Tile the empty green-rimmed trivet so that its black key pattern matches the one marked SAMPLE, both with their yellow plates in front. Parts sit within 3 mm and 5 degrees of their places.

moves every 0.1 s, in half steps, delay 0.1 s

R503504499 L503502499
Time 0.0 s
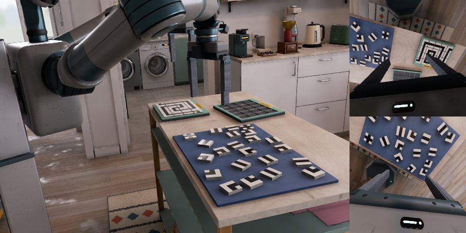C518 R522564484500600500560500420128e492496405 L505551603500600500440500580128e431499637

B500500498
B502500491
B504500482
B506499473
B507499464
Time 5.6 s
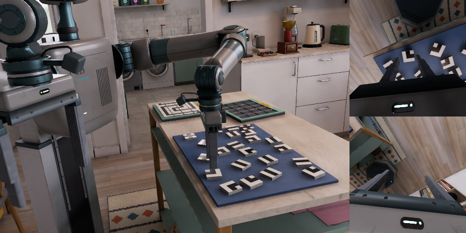C518 R444564370500600500455500411128e362493362 L522611473500600500496500600060e555528549

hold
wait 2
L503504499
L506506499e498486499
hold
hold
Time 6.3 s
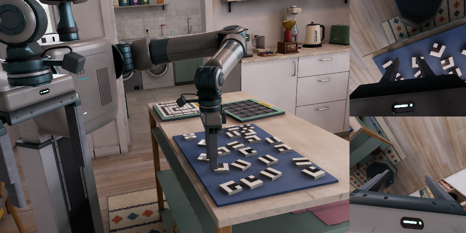C518 R444564370500600500455500411128e362493362 L522612473500600500496500600060e554528549

hold
hold
L527514535500508500500
L550524565500516500500
L554534570499518502500
L540534551
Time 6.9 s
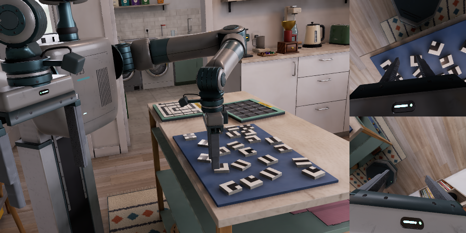C518 R444564370500600500455500411128e362493362 L525613476500600500499500600060e555528553

L521526526
L511516509
hold
hold
hold
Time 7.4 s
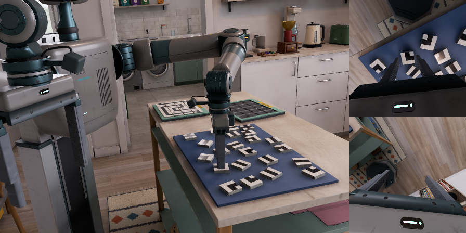C518 R444564370500600500455500411128e362493362 L529617483499600500504500600060e555531561

L503514502501502498500
L504524501
L504528501
L506524499
L504516501
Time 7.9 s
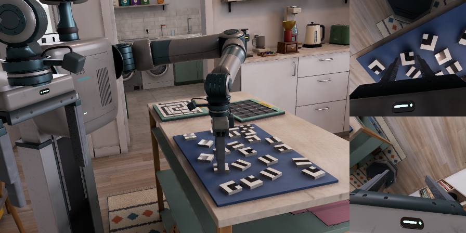C518 R444564370500600500455500411128e362493362 L529620483500600500505500600060e555533560

hold
hold
L502504501500500500460
L503504499500500500460
L503504499500500500460
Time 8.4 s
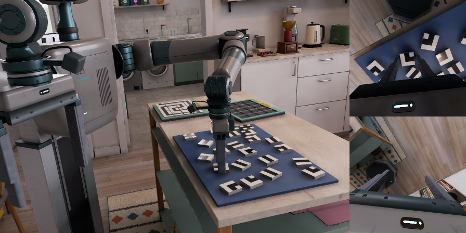C518 R444564370500600500455500411128e362493362 L530621483500600500505500600060e556534560

L503504499500500500490
L503502499500500500490
L503488499500500500490
L505472503
L512462518499490502500
L523462534499478502500e497464551
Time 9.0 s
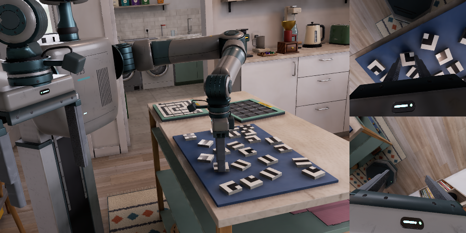C518 R444564370500600500455500411128e362493362 L530620483501600500505500600047e555533560

L538468562499466502500e494466578
L553474586500458500500e490470609
L565486608500454500500e482480630
L573492621500450500500
L576498628502450501500
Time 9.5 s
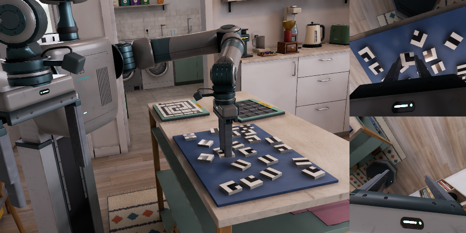C518 R444564370500600500455500411128e362493361 L537613495500600500484500599047e554528575

L577500629502450501500
L577502629502450501500
L577502629500450500500e447502636
L578502632501450498500e443498628
L578500632501450498500
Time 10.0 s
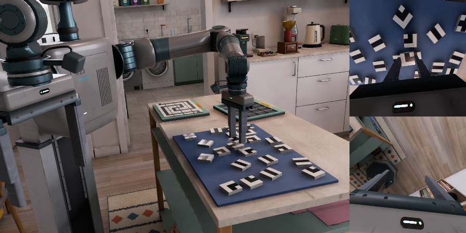C518 R444564370500600500455500411128e362494361 L551612520500600500452500588047e547530602

L578502632503450499500
L578502632502448501500
L579502630502450501500
L579502630500450500500
L578502632501450498500e439506580
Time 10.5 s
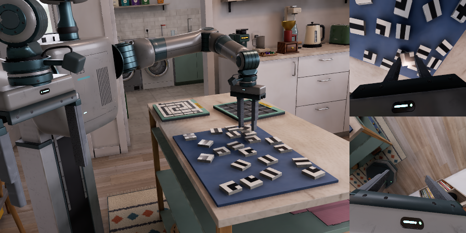C518 R444564370500600500455500411128e362493361 L566612546500600500425500566047e537531621

L578502632501450498500e443506570
L578500632503450499500e445500564
L576502631503450499500
L579500630501450498500
L577502629501450498500
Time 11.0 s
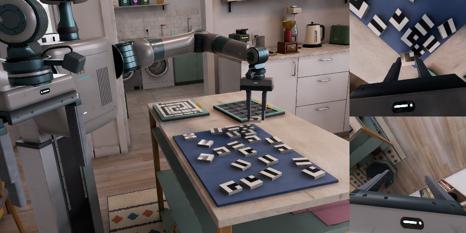C518 R444564370500600500455500411128e362493361 L581612572500600500407500538047e528532633

L579500630501450498500
L579500630501450498500
L578500632503450499500
L577502629503450499500e488500511
L573508621503450499500e495500504
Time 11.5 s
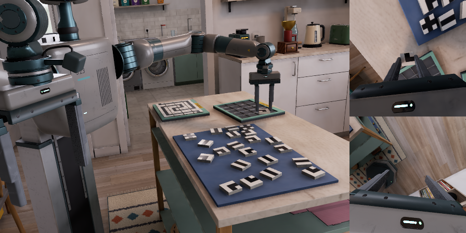C518 R444564370500600500455500411128e362493361 L595611597500600500400500505047e525534636

L567514612503450499500e498498499
L557520594501454498500
L546524572501460498500
L532526546501472498500
L521522526503482499500
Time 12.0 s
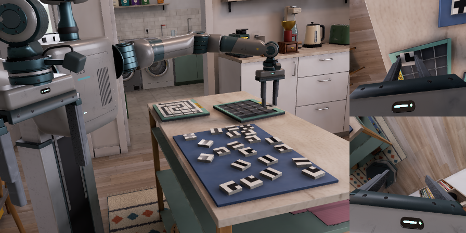C518 R444564370500600500455500411128e363493361 L607613618499600499404499473047e528535633

hold
L508508503
hold
L503504499
hold
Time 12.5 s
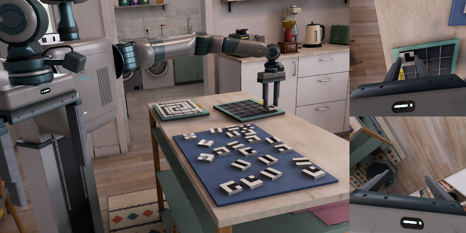C518 R444564370500600500455500411128e363493361 L609616622500600500406500465047e530536631

hold
L506504499498498499500
L508508498
L508514498
L507518497
L504520498
L504520498
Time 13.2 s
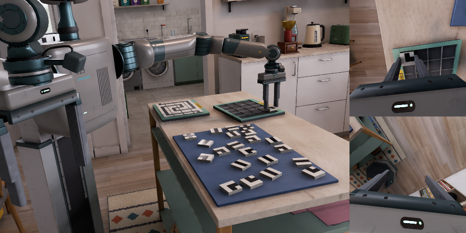C518 R444564370500600500455500411128e363493361 L610618622500600500407500464047e530536630

L503516499
L504514498500500500513
hold
hold
hold
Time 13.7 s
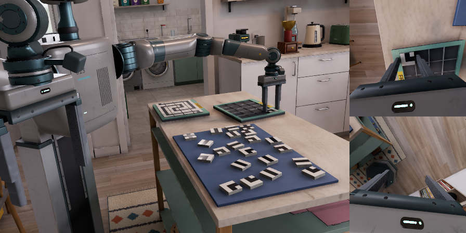C518 R444564370500600500455500411128e363493361 L610620622500600500407500464060e530537630

L503502499
L503490499
L502476497
L497464483
L490462462
L481468432500498500500
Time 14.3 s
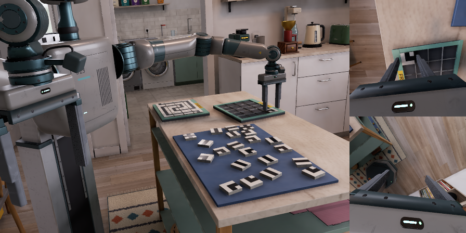C518 R444564370500600500455500411128e363493361 L610618621500600500407500464060e530536630

L473476404
L467486381500496500500e483484518
L461494368e491486511
L457500360e495484504
L454502356499498502500
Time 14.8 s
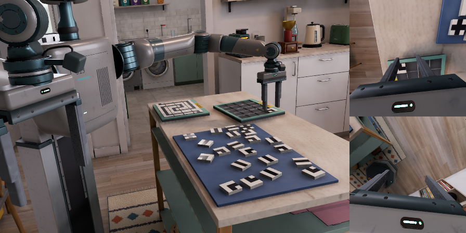C518 R444564370500600500455500411128e363493361 L605613603501600500407501463060e529534632

L454502356
L456502357499496502500
L457502356
L457502356
L456502355499498502500e526484462
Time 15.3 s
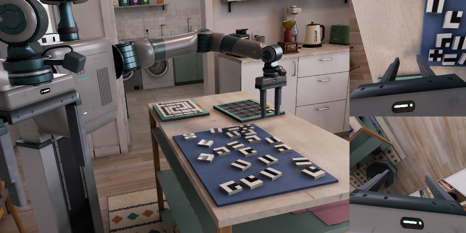C518 R444564370500600500455500411128e363493362 L596612576501600500408501461060e533532626

L454504356499496502500
L454504356
L454504356
L454504356499498502500
L456504357e536484425
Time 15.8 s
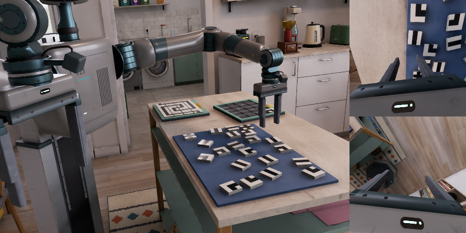C518 R444564370500600500455500411128e362493362 L587612547500600500409501459060e542530613

L456504357500498500500
L456502357498496499500
L457502356
L456504357
L459508364499498502500e525492401
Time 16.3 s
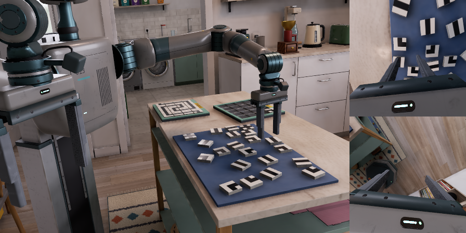C518 R444564370500600500455500411128e362493361 L578612519501600500410501457060e550529595

L463516376499498502500e520492405
L470524398499496502500
L478528422
L486528449
L494522469
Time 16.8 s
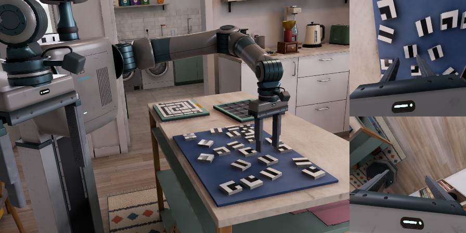C518 R444564370500600500455500411128e362493361 L571615496500600500410500456060e554529575

L498516484
hold
hold
hold
hold
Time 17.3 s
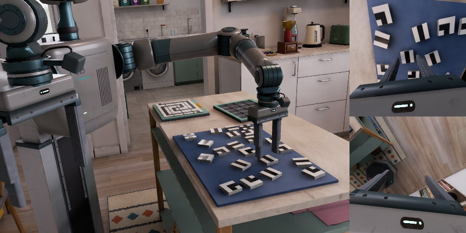C518 R444564370500600500455500411128e362493361 L570617492500600500411500455060e555531572

L506516499
L507528497500502500500
L507530497
L505526496
hold
hold
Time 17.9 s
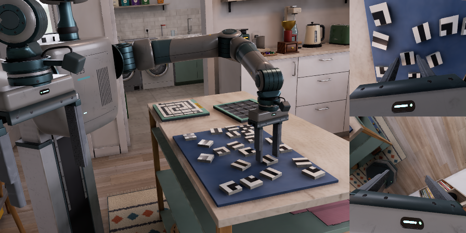C518 R444564370500600500455500411128e362493361 L570621492500600500410500456060e555533571

hold
L504504501500500500460
L504504501500500500460
L503504499500500500460
L503504499500500500490
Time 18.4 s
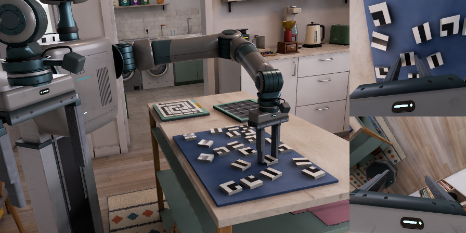C518 R444564370500600500455500411128e362493361 L570621492500600500410500456047e555533570

L503502499500500500490
L502488501500500500490
L502474504500498500500
L507464519500490500500
L512462539500480500500
L520468571502468501500
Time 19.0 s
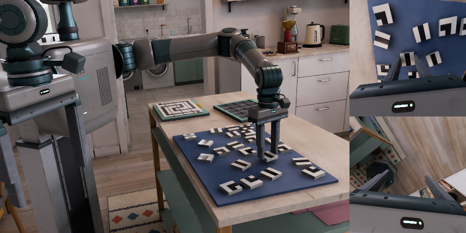C518 R444564370500600500455500411128e362493361 L570617493501600500411501454047e555531572

L526476602501460503500
L532486625501456503500e472482624
L534492639499454502500e465482631
L536498647500454500500
L536500652500452500500
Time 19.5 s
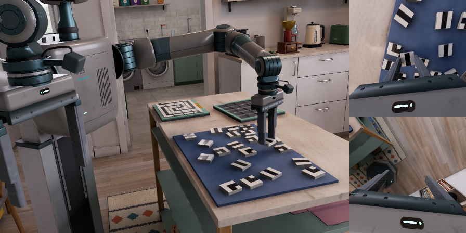C518 R444564370500600500455500411128e362493361 L575613514500600500427500432047e552528589

L537500653502452501500
L537502653502452501500
L537502653502454501500
L536502652502454501500e436504613
L536500652502454501500e433504607
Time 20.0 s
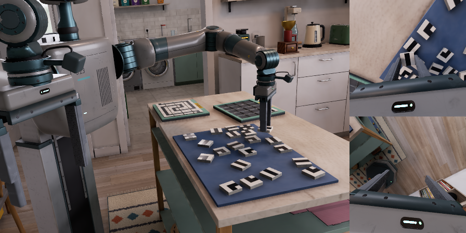C518 R444564370500600500455500411128e362493361 L582612544500600500452500412047e543530612

L536500652502452501500e434506598
L537502650501452498500e429508595
L538500651501452498500e433506585
L537502650501454498500
L536500652502454501500
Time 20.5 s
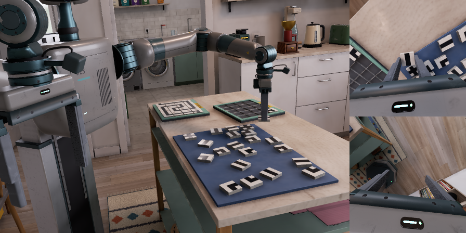C518 R444564370500600500455500411128e362494361 L589612574500600500483500402047e532531628

L536502652502454501500
L537502650502452501500
L534508643503452499500
L533514630503454499500
L527520607501458498500
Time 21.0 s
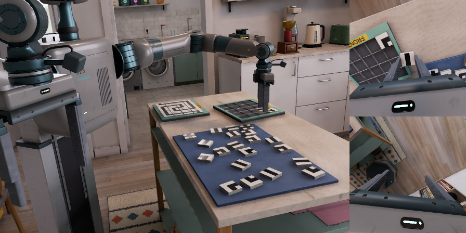C518 R444564370500600500455500411128e363493361 L595612603499600500514500401047e523533637

L521524584501464498500
L514524555501474498500
L509522533503482499500
hold
hold
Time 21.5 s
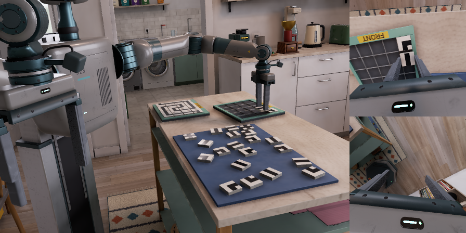C518 R444564370500600500455500411128e363493361 L598616617500600500534500406047e521535640

hold
L503504499500500500500
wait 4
L502502497
hold
L502500497
hold
hold
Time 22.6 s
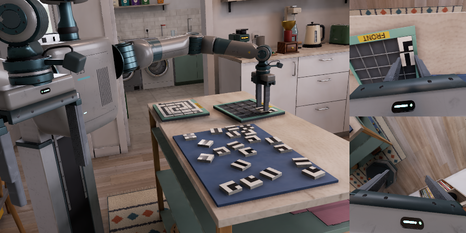C518 R444564370500600500455500411128e363493361 L598616617500600500535500406047e521536640

L503510499
L503516499
L503522499
L503522499
L503518499
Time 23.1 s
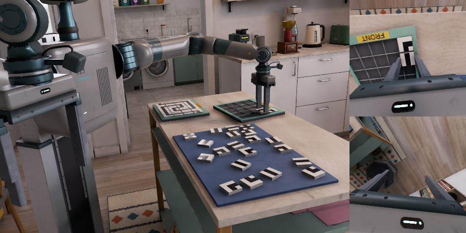C518 R444564370500600500455500411128e363493361 L598618617500600500535500406047e522536639

L501516498500500500513
hold
hold
hold
L504500498
L504488498
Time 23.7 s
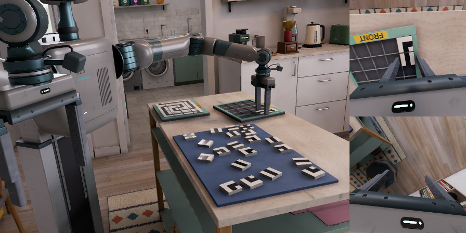C518 R444564370500600500455500411128e363493361 L598620617500600500535500406060e522537639

L503474495500502500500
L499466480500508500500
L493464459500516500500e483486515
L486468428499524502500e490484508
L479476399499530502500e495486504
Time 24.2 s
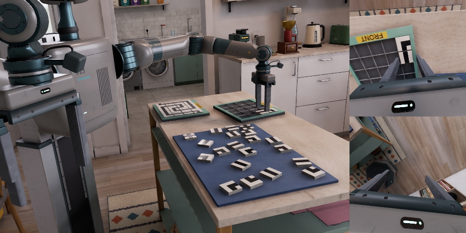C518 R444564370500600500455500411128e363493361 L598616615500600500532500405060e521535640

L473486376499532502500e502488497
L470494362500534500500e514486486
L468498353500534500500
L467502348500534500500
L467502348499534502500
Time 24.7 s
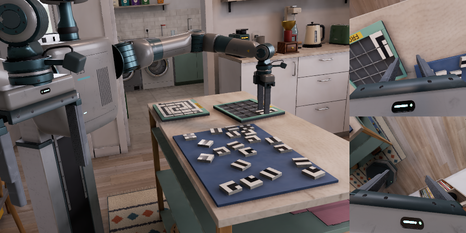C518 R444564370500600500455500411128e363493361 L593612592500600500511500401060e525532635

L467504348499536502500
L467504348499536502500
L467504348499536502500e541482443
L467504348499534502500
L467502348499534502500
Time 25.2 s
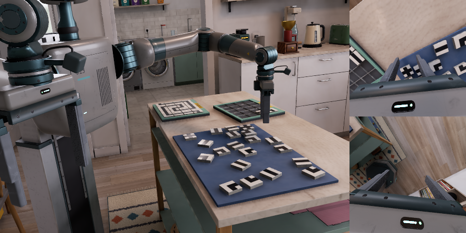C518 R444564370500600500455500411128e363493361 L587612562500600500487500401060e535531624

L467502348499534502500
L467502348500534500500
L467504348500534500500
L467504348500534500500e540488404
L467504348497536501500e536484399
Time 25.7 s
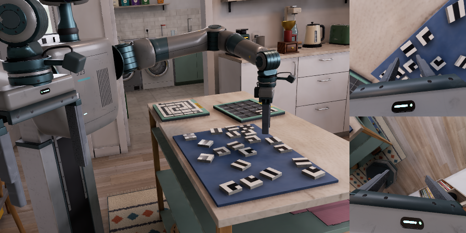C518 R444564370500600500455500411128e362494362 L580612533500600501465501406060e546529605

L469504349497536501500
L469504349499536502500
L469504349500534500500
L468504346500534500500
L469504349498534499500
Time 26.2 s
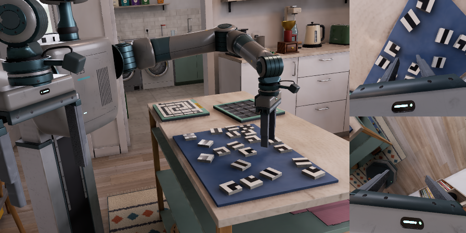C518 R444564370500600500455500411128e362493361 L574612503500600501444500417060e553528581

L471510357497534501500e507496382
L472516370497534501500
L479522392500532500500
L484526417500528500500
L491526446498520499500
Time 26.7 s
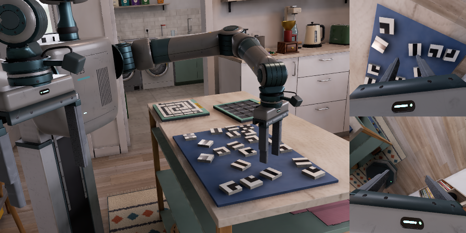C518 R444564370500600500455500411128e362493361 L567614476500600500426500432060e555529556

L497524469498512499500
L500518486
hold
L502506497
hold
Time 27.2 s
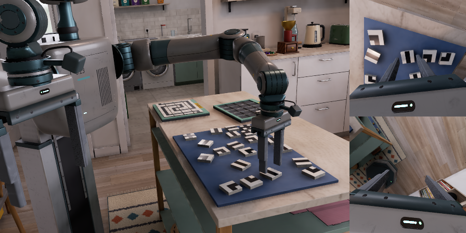C518 R444564370500600500455500411128e362493361 L566617469500600500421500439060e555532549

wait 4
L503504502
hold
hold
L504504501
L504504501
hold
hold
L504516498499502502500
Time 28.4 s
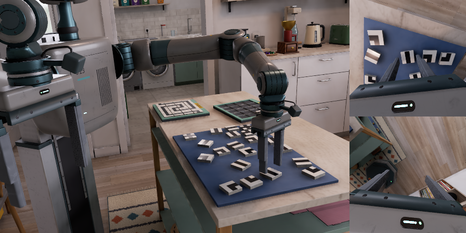C518 R444564370500600500455500411128e362493361 L566617469500600500421500439060e555532549

L504528498
L504530498
L506526499
L504516501
hold
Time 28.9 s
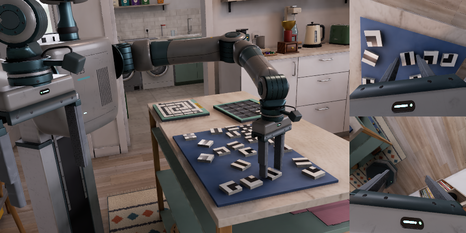C518 R444564370500600500455500411128e362493361 L566621469500600500420500440060e555534548

L503506499
L503504499500500500460
L503504499500500500460
L504504501500500500460
L504504501500500500490
L504500501500500500490
L503488499500500500490
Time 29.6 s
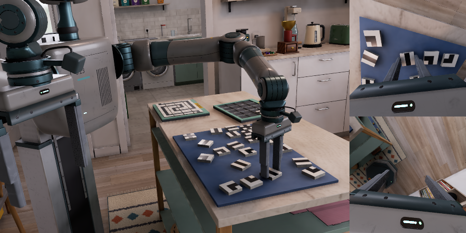C518 R444564370500600500455500411128e362493361 L566621469500600500420500440047e555534548

L503472502500498500500
L505462518500492500500
L508462539502486501500
L513468571501476503500
L517476596501470503500
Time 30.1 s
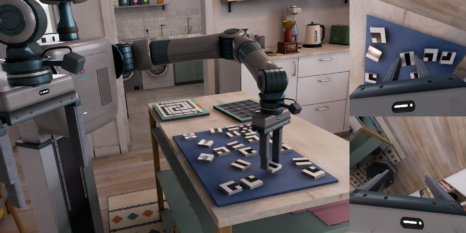C518 R444564370500600500455500411128e362493361 L567615472500600500423500436047e555531551

L521486620499466502500e497470626
L522494635500466500500
L522498643502466501500
L523500645502466501500
L522502647502466501500
